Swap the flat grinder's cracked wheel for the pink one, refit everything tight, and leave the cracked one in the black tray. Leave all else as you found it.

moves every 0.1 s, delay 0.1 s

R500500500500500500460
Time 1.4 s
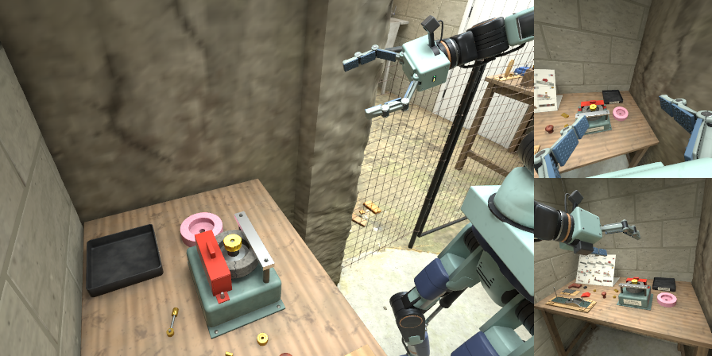C535 R548564424407537497481460589138e682503385

R493505495498499498460
R481512486496498495460e482493514
R469519477494497492460e472490520
R464523470493497491460e463489520
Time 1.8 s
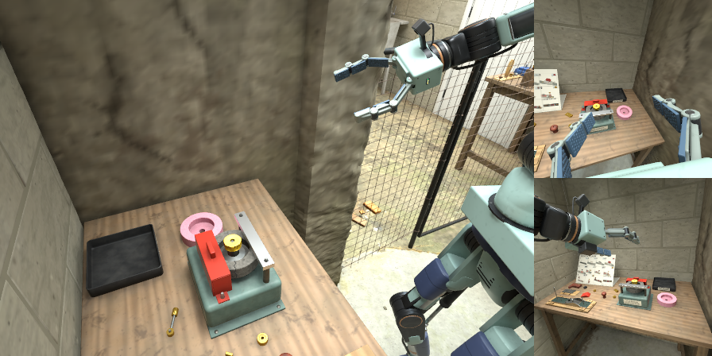C535 R541569419410543492476466591105e675500390

R465523465493497490460e458489512
R467522461494497490467
R471520459495497491500
R474519455495497491500
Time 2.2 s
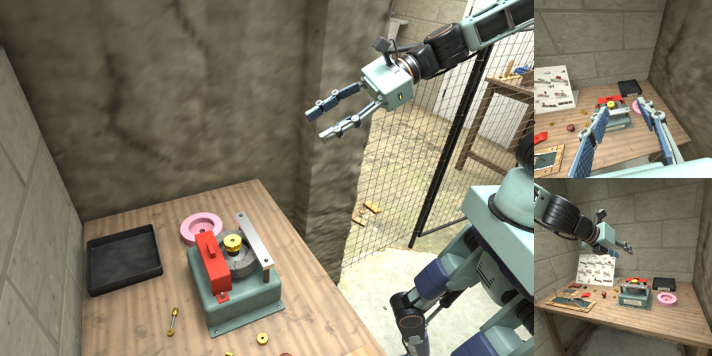C535 R527578405417554484468478592057e661497393

R477518453495498491500
R480518450496498491500
R484517450497498492500
R488515448497498492500
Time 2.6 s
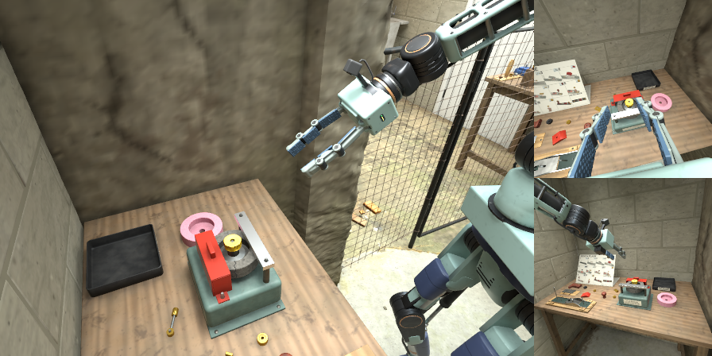C535 R517586384426563478463488592058e646496391

R492514447496499492500
R494514446497499492500
R496512451498499493500
R498509459498500494500
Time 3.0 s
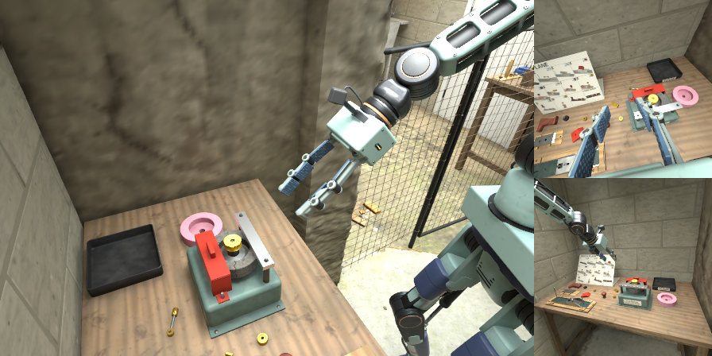C535 R514593361434571474460497592058e636496387

R500506473498500496500
R500502489
R500500498
hold
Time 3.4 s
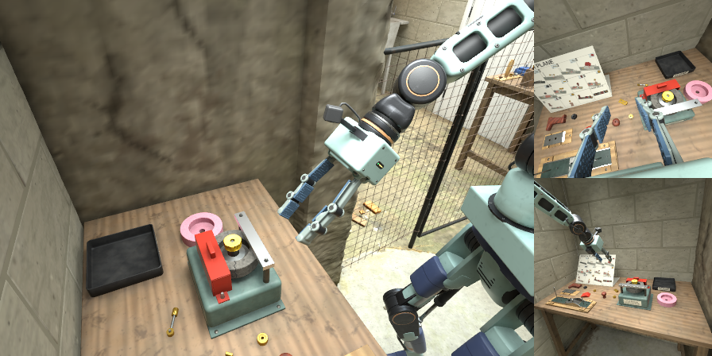C535 R513595352438574473460500592058e631497384

hold
B503498500
B511492500
B523485500
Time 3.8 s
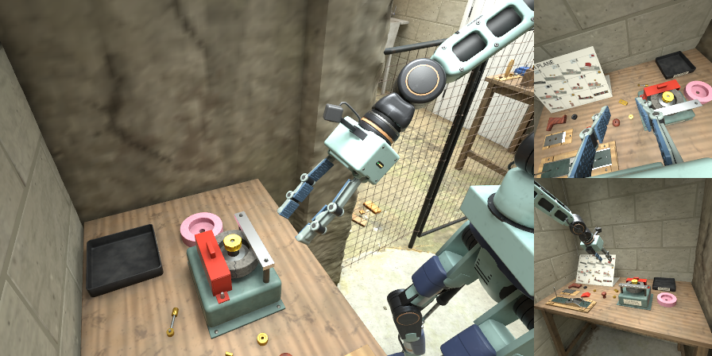C535 R512595352438573473460500592058e630497384

B534478499
B541472499
B546468499
B548468499
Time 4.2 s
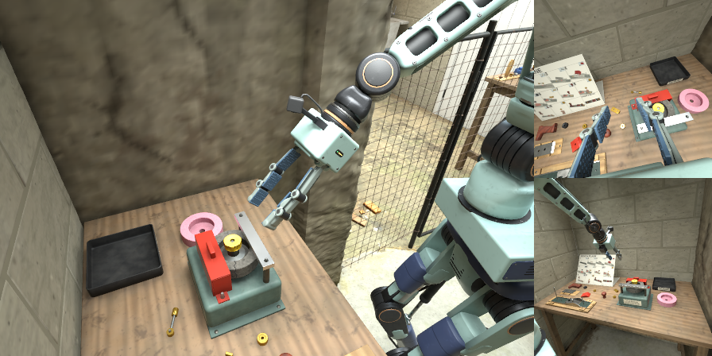C535 R497595362438573473461500592058e617497392

B547469499
B544471500
B537475500
B527482499
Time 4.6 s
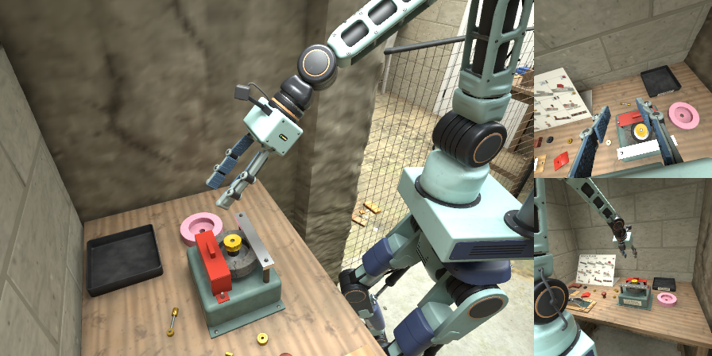C535 R476595375438574473461500592058e596497405

B517488499
hold
hold
hold
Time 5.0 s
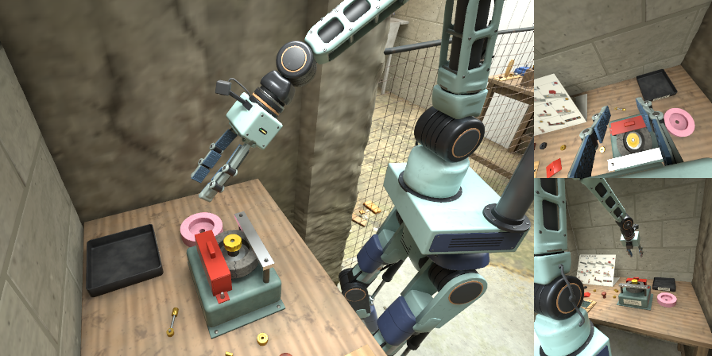C535 R470595380438574473461500592058e588497411

hold
hold
hold
hold
R500502500
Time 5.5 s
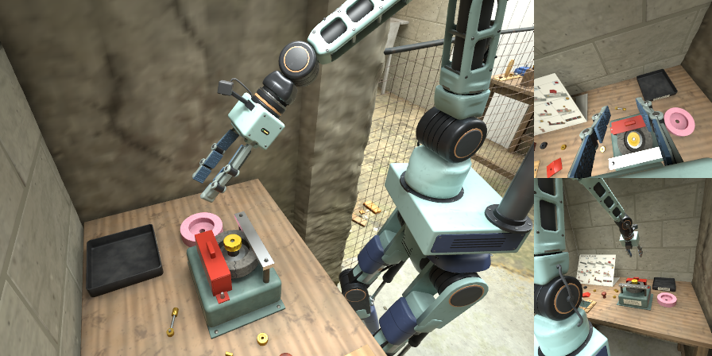C535 R470595379438573473461500592058e588497411

R500508500e500508500
R500516500e500517500
R500523500e499522500
R500527500e497522500
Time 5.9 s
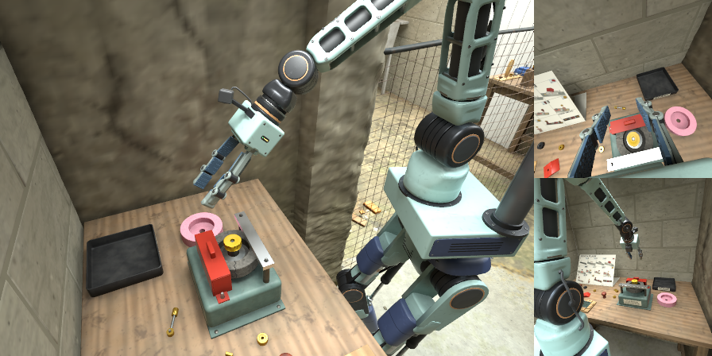C535 R470600379438574473461500592057e588501411

R500524500e498521500
R500521500e500520500
R500519500e500520500
R500520500e500520500
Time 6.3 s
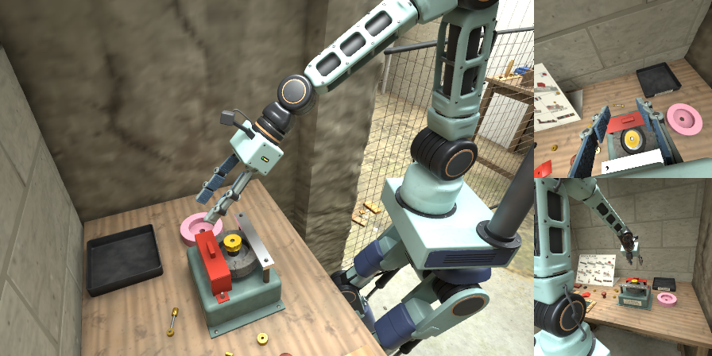C535 R470610379438573473461500592058e587510411

R500519500e501520500
R500520500e500521500
R500518500e502521500
R500512501e504518500
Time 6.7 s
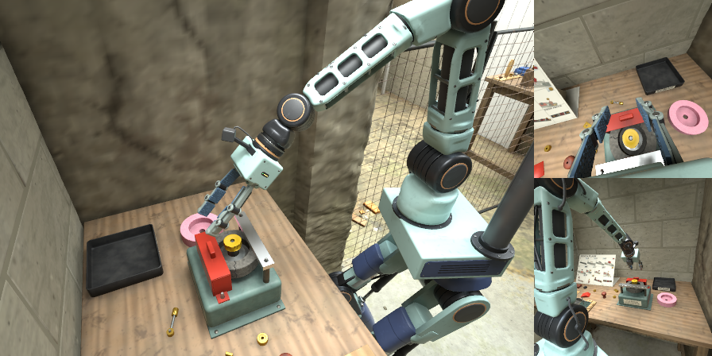C535 R470619379438573473461500592058e587519411

hold
R500500500
hold
hold
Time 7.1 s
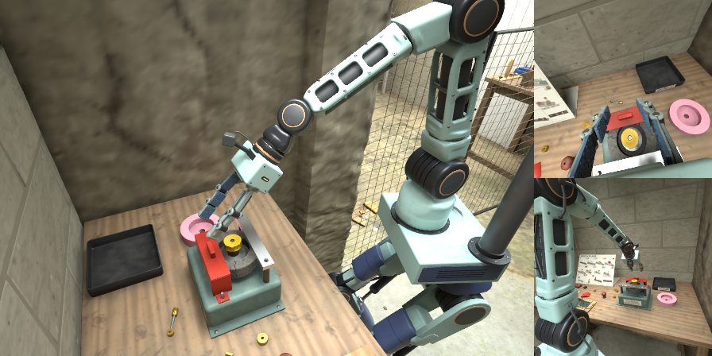C535 R470621380438573473461500592058e588523411

hold
R499513498500499500500
R497525495
R496531496500499500500
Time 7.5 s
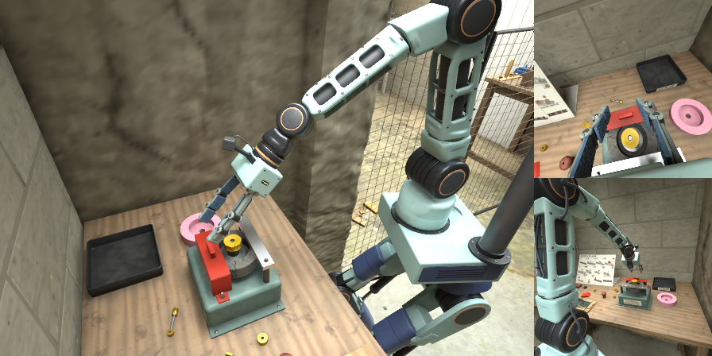C535 R470625379438573473460500592058e587524410

R499529498
R500523500
R500515500501500500500e488503508
R501508500
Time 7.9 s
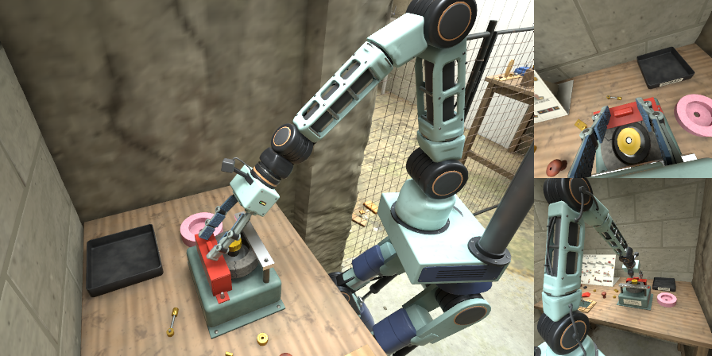C535 R469636378438573472459500591058e578526411

hold
hold
R500500500
hold
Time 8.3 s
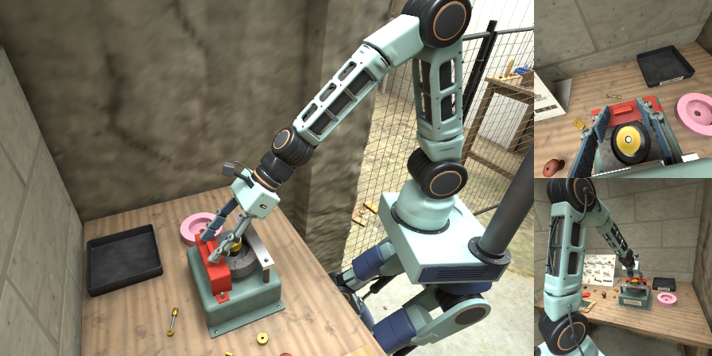C535 R469637378438573473459500591058e576526413

hold
R500500500500500500469
hold
hold
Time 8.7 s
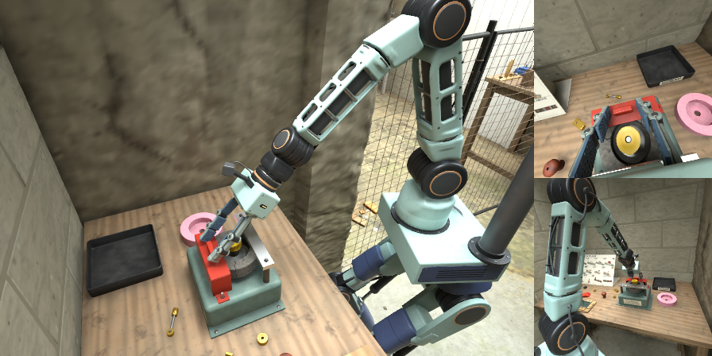C535 R469637378438573473459500591050e576526413

hold
hold
hold
R499498501
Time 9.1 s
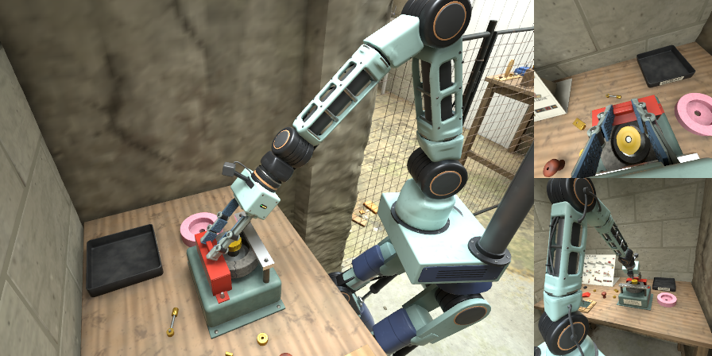C535 R469637378438573473459500591039e576526413

R499489500
R499478500
R500473499500500501500
R494467494
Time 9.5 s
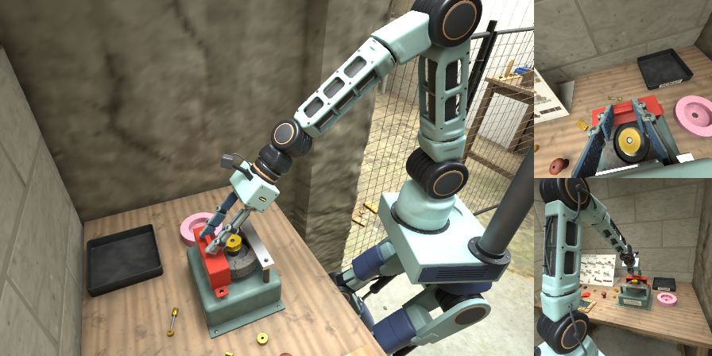C535 R469631378438574472459500591039e579525411

R487458489
R477469482
R465492472
R457516465
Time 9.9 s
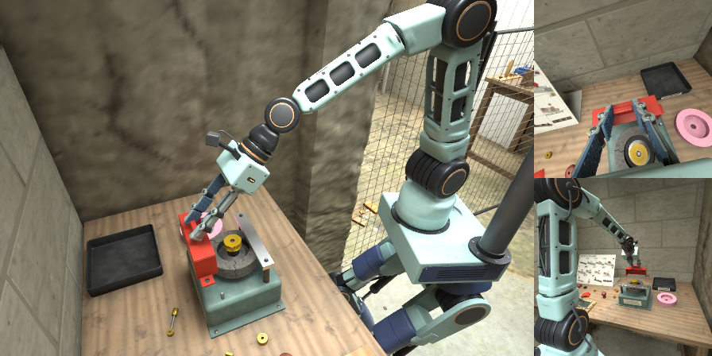C535 R461617372438574473459499591039e583525407

R456527464
R457531465
R458532466
R460536468
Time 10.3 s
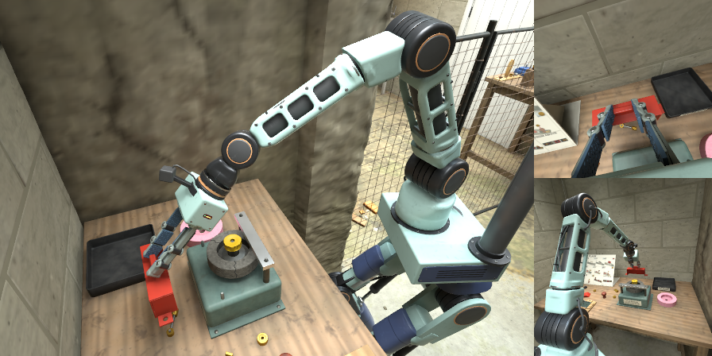C535 R442629357438574473459499591039e564534395

R464542471
R472547478
R483548487
R492541494
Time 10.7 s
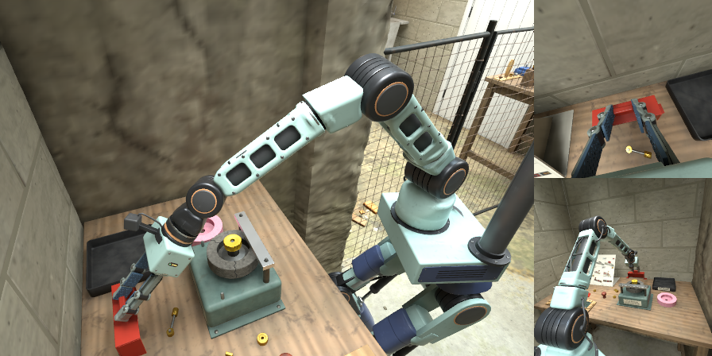C535 R428647346438574473459499591039e547549385

R497529499499500500500
R500516501
hold
hold
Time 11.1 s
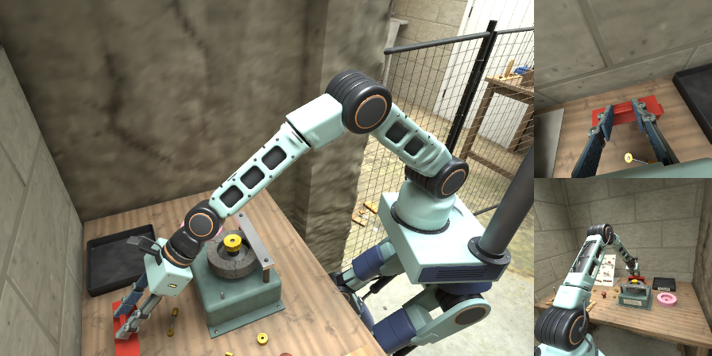C535 R427658345438573472459500591039e539556386

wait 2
R500501500
R500503500
R500505500
R500500500
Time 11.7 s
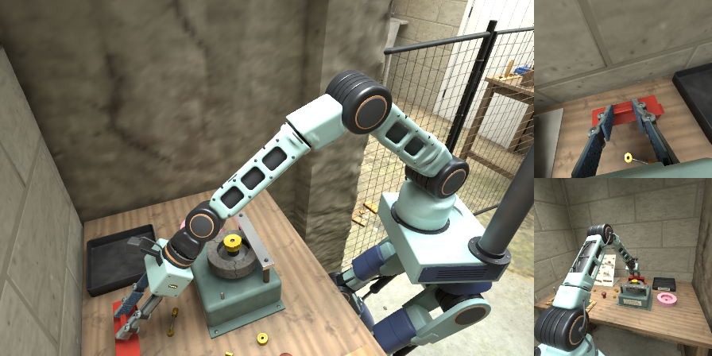C535 R427658345438573473459499591039e539556386

hold
hold
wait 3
R501499500499500499511
hold
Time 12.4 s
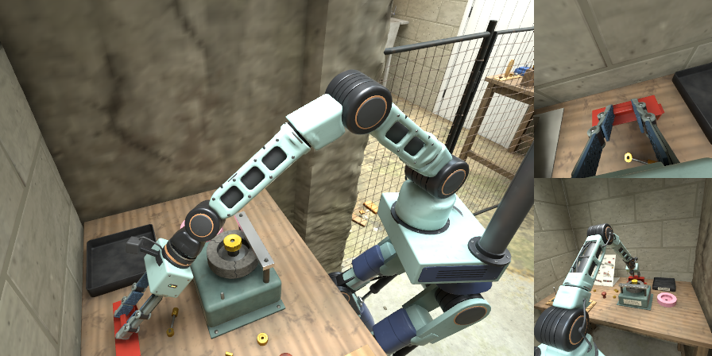C535 R427658345438573472459500591039e539556386

R500498500
R500495500
R503483501501499500500
R508471504505496499500
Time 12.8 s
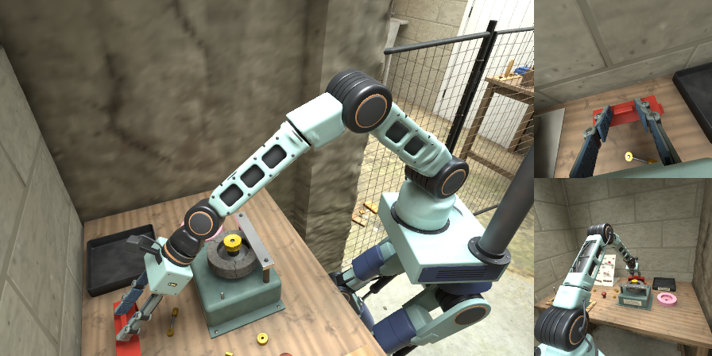C535 R427657345439574472459501591050e540555386

R525470512513487498500
R542478521521478496500
R550481527524473494500
R551482527524471493500
